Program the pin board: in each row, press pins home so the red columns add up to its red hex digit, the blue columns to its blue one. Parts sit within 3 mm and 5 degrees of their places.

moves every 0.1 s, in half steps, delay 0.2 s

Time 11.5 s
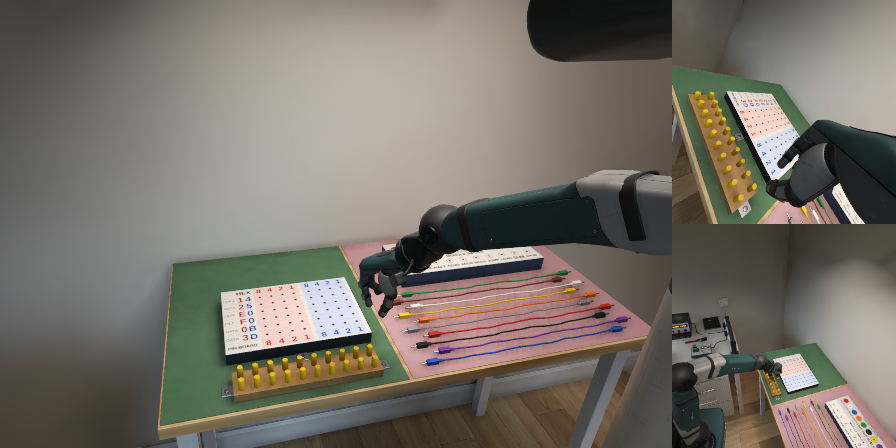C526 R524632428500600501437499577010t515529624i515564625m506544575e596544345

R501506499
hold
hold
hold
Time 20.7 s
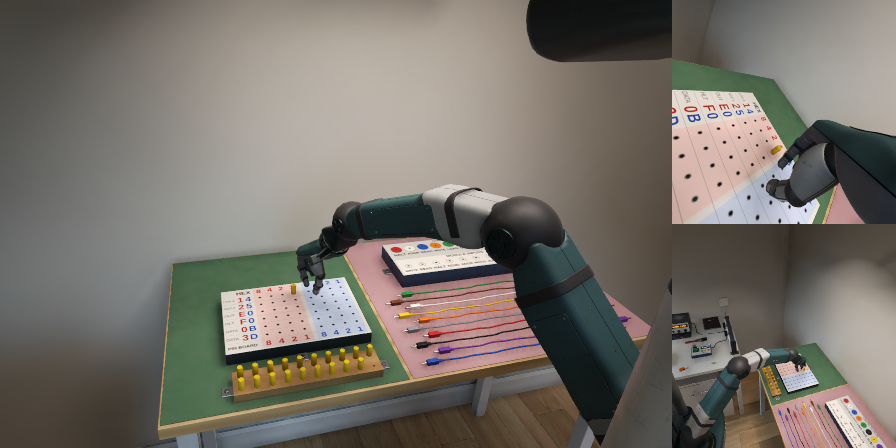C526 R492650471500600501438499578010t515529624i515565625m506544574e565567385

R560500432
R560500432
R558500433
R558500436499502499500
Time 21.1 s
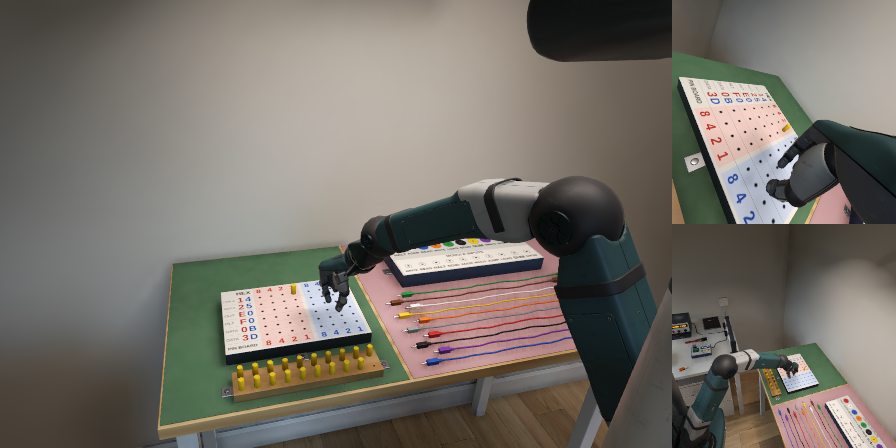C526 R507650453500600501438499579010t515529624i515565625m506544574e577553370

R552508442
R545516451
R531528466
R520538477
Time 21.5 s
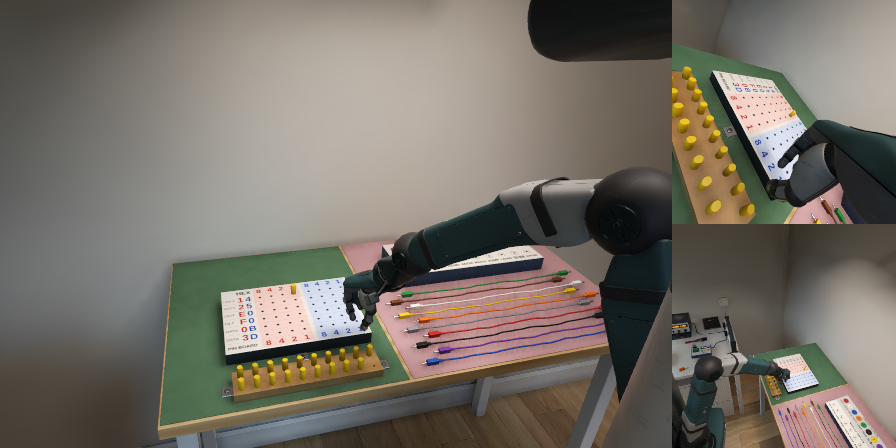C526 R519651440500600500439500579010t515529624i515565625m506544574e585548361

R509536489
R503528497
R501516501
R500506500
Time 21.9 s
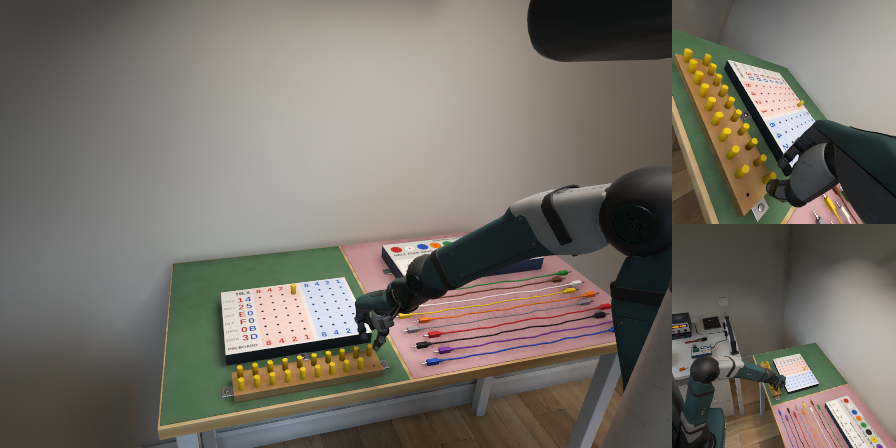C526 R523658435500600500439500579010t515529624i515565625m506544574e584549362

R500502500
hold
hold
hold
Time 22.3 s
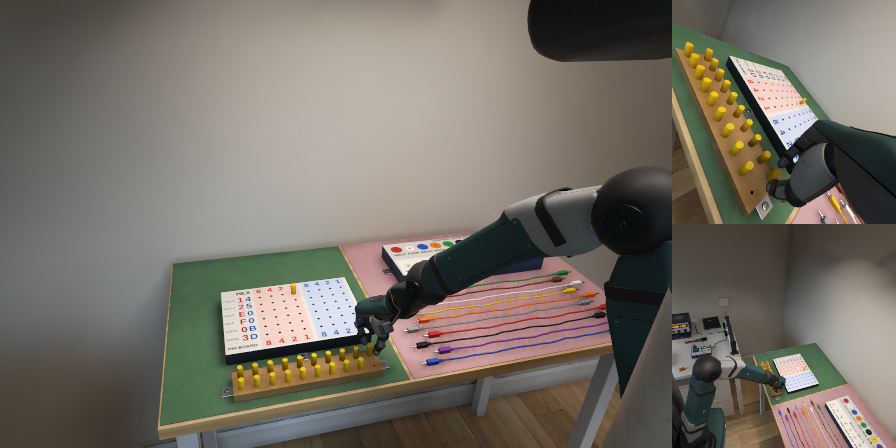C526 R523659435501600500439500579010t515529624i515565625m506544574e584549362

hold
R500504500t500504500i501495500
R499506501
Ri500495500
Rt500503500i500495500
Rt500503500i500495500
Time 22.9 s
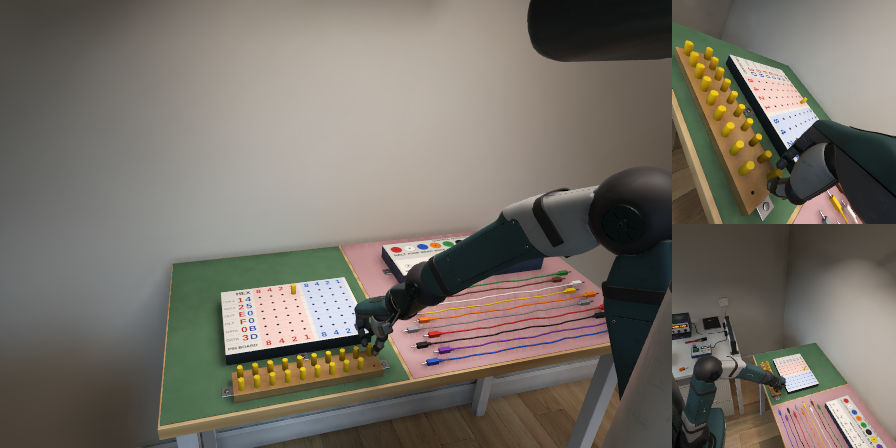C526 R523660436501600500439500579004t515533624i516560625m506544574e583549363

R503498500t500503500i501495500
R503490500i500497499
R500482500t501507498i502492497m500500498
R500470500t501513496i502487495m500500497
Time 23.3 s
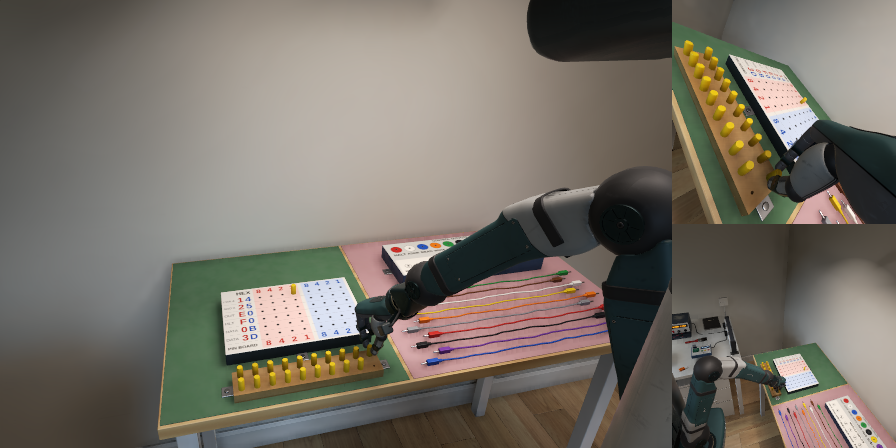C526 R523659436501600500439500579002t515534625i516558626m506544574e584549362

R499460501t501514495i502487495m500500497
R495456510501502501500t501515495i502486495m500500497
R489460521m500500497
R478470539500502500500m500500497
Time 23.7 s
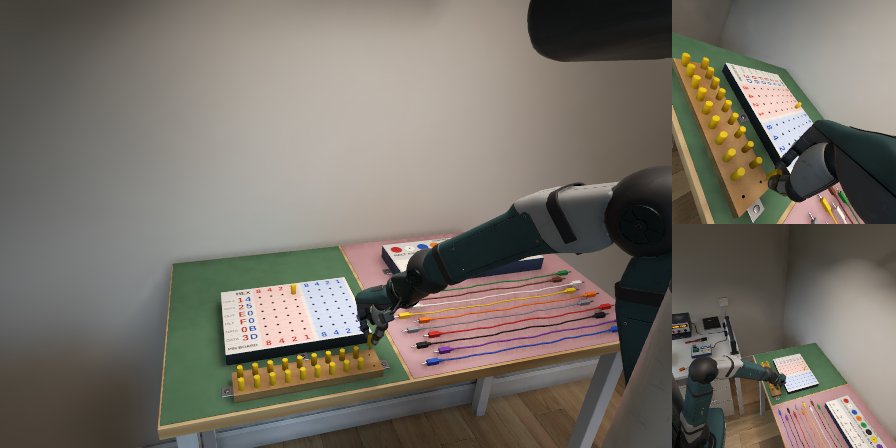C526 R522651437500600500439500580000t515535624i516557625m506544571e586547359

R472480552m500500497
R466490566500502500500
R461496576500504500500t502514495m500500497
R456500580
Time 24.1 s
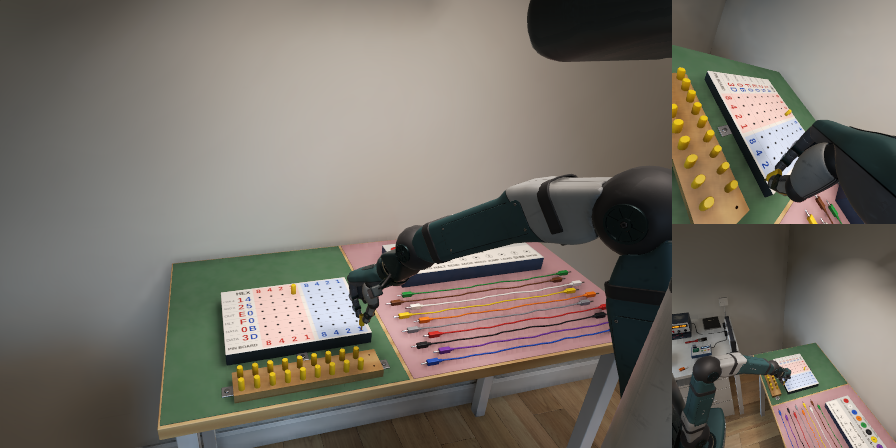C526 R517646447500600500441500580000t515535624i516556626m506544567e582550365

R458500579
R461500579501502501500m500501497
R459500580
R458500579501502501500
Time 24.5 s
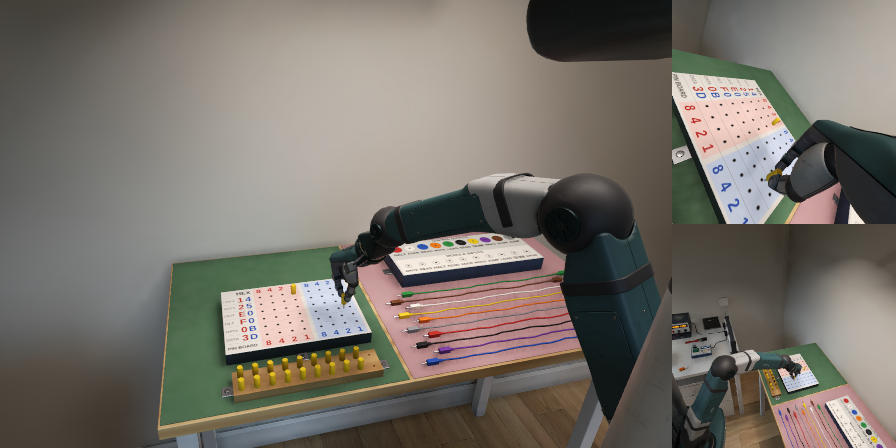C526 R508646463501600499442501581000t515535624i516557626m506544565e576556375

R459502577501502501500
R465506569
R470510557
R480518540501502501500
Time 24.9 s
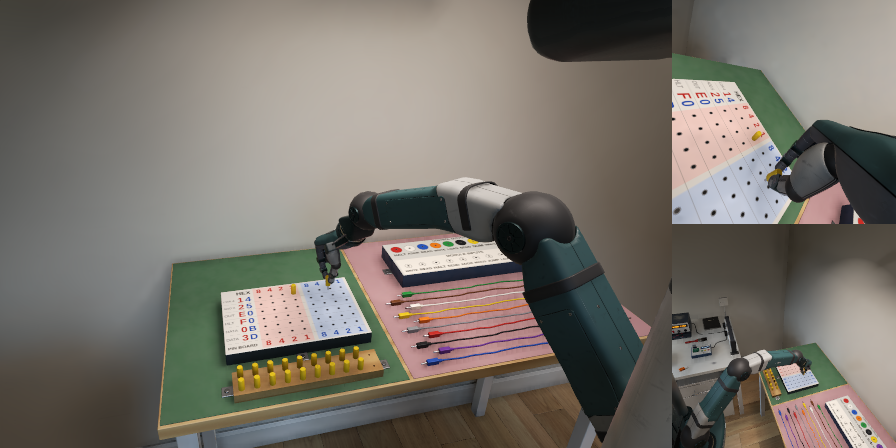C526 R499647482500600499443501582001t515535624i516557626m506545563e566570390

R486526526
R494522514
R498514504
hold
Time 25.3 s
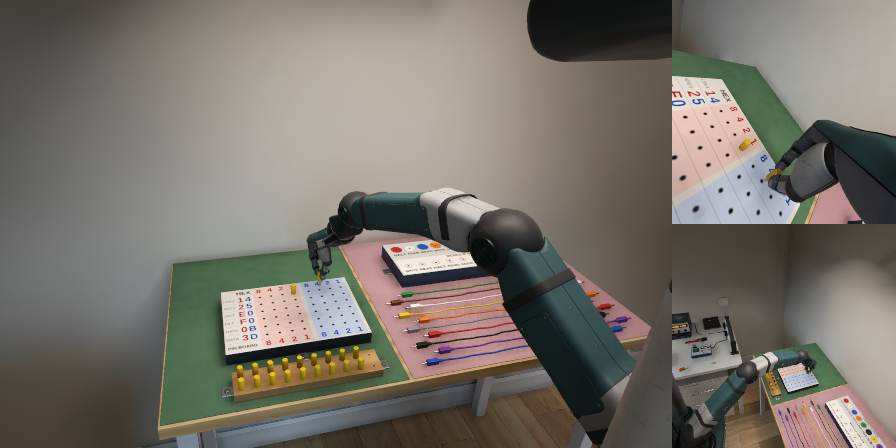C526 R495652488500600500444500583001t515535624i516557626m506545563e563578396

hold
hold
R500504500
R500510500
R501516499
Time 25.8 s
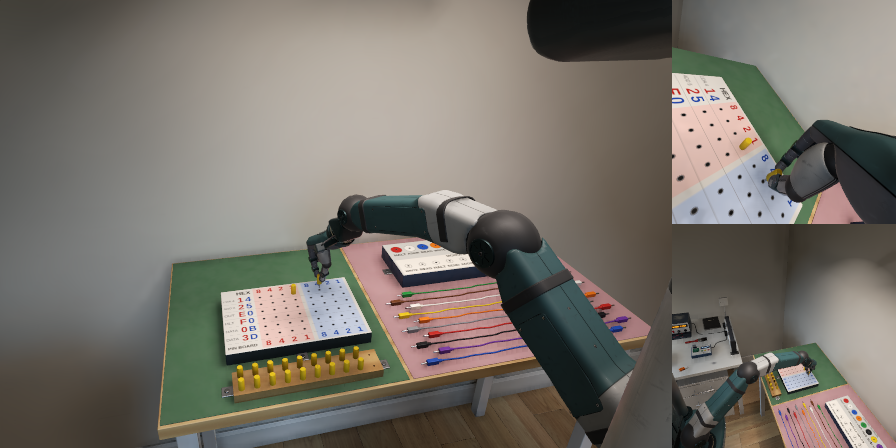C526 R495652488500600500444500583001t515535624i516557626m506545563e563578396

R501516499
R501518499
R503520497
hold
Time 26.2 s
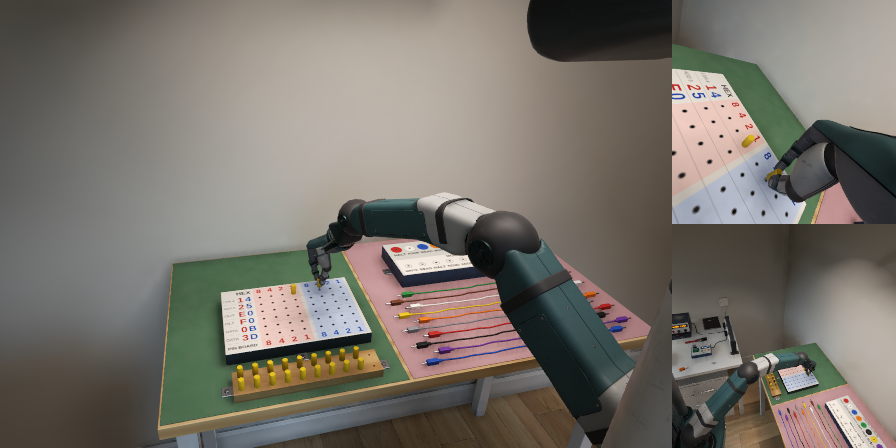C526 R495655488500600500444500583000t515535624i516557626m506545563e563578396

hold
hold
R501504499t501507498i501493497
R501500499t500501500i500499500
R500496497t500498500i500502500
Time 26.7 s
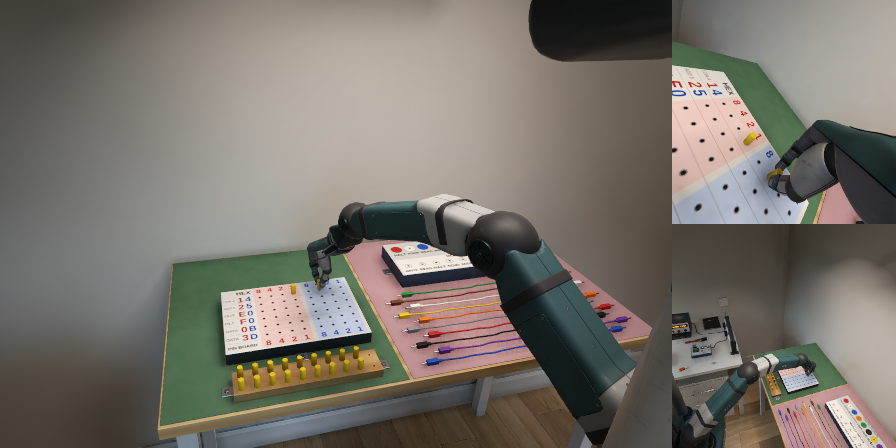C526 R495656488499600501444499583000t515535624i516557626m506545563e563578396

R500492497t500496500i500504500
R503486497t500493500i499507499m500500502
R506478495i499507499m500501504
R512480489t500498500i499504500m500499505
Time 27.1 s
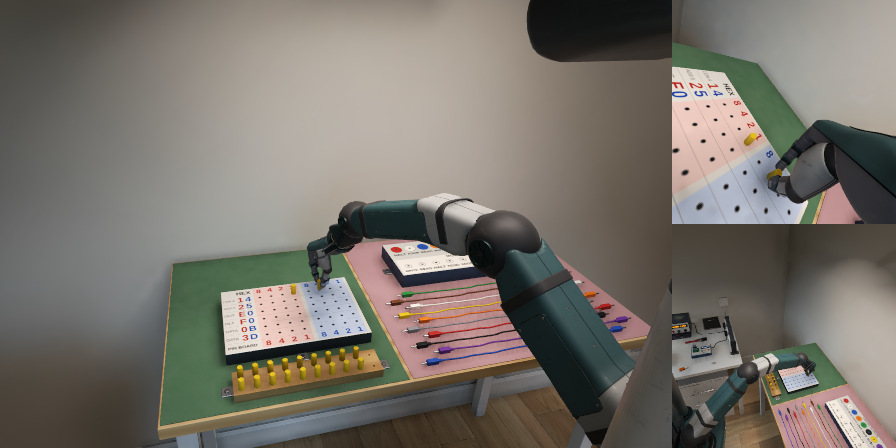C526 R496655488500600500444500583005t515533624i516560626m506545563e563577395

R515488484i500501500m500498507
R512496489m500499506
R507506493m500501504
R503520497i500499500m500500502
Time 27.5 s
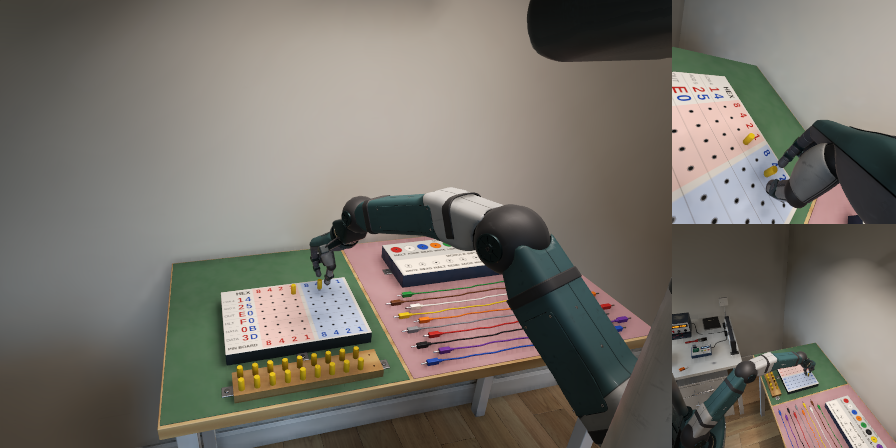C526 R498652485500600500444500583011t515529624i515566625m506543569e565574393

R501528499m500500502
R503538497
R503544497m500500502
R503538497i500500501
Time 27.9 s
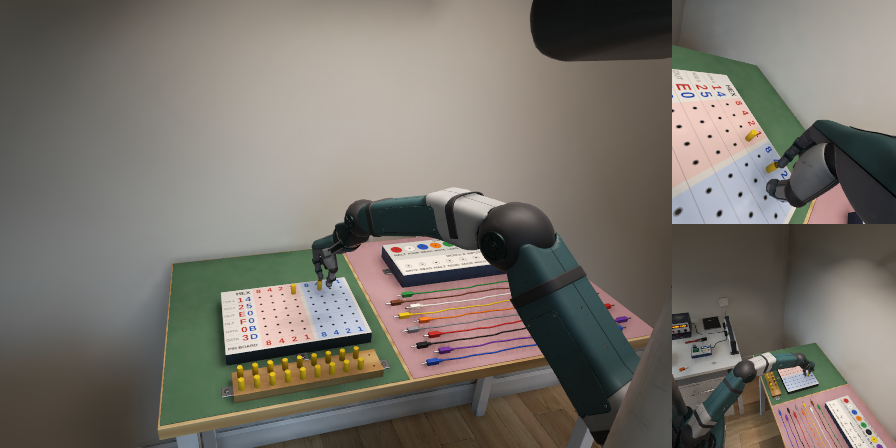C526 R498653485499600502444498583010t515529624i515565625m507544573e565574393

hold
hold
hold
R504518496
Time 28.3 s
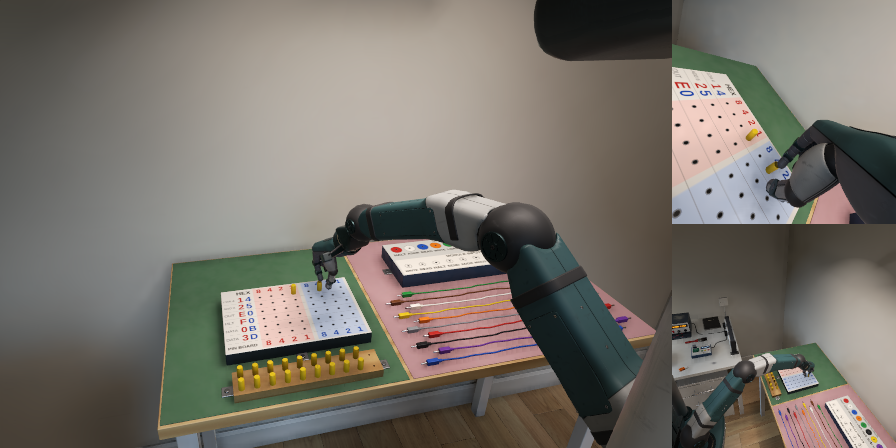C526 R498654485498600503444496583009t515529624i515564625m507544574e565574393

R506500495
R508486488i500500501
R510476475
R515476457499498499500i500499500
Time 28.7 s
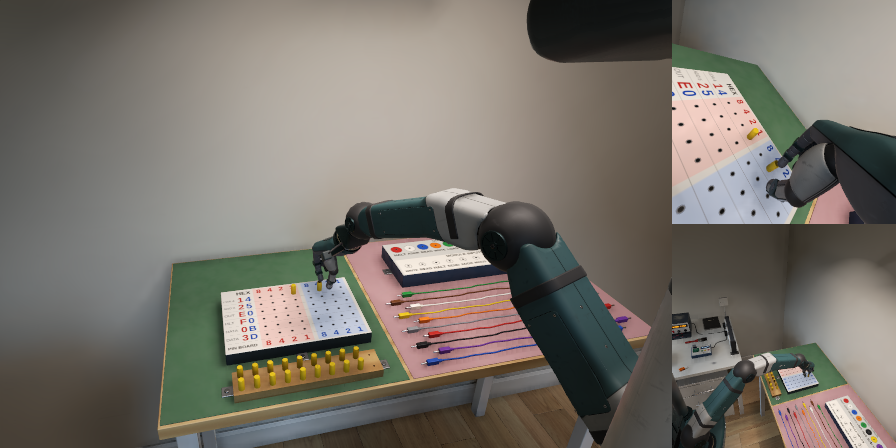C526 R499654484499600501444499583010t515529624i515566626m507544574e565573393

R520486442499496499500i500499499
R523492428499496499500
R527496416500496500500
R528500412500494500500
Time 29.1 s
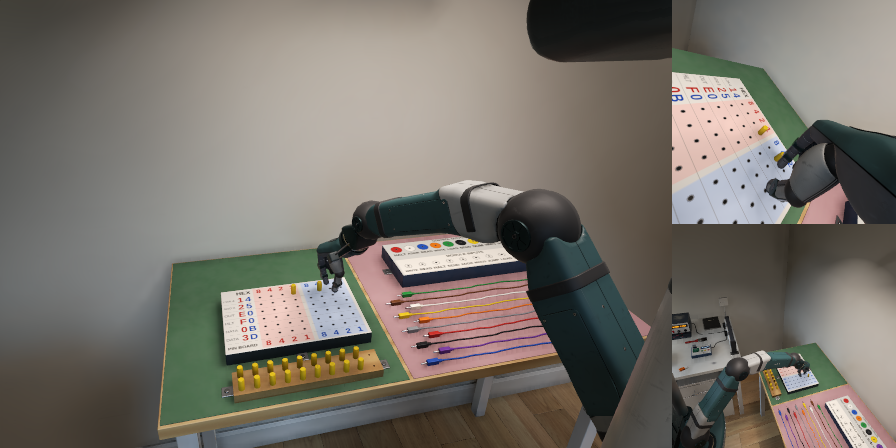C526 R502650473500600500443500582010t515529624i515564626m507544574e569566386

R530500411499494499500
R530500411499494499500
R528500412499494499500
R528500412499494499500
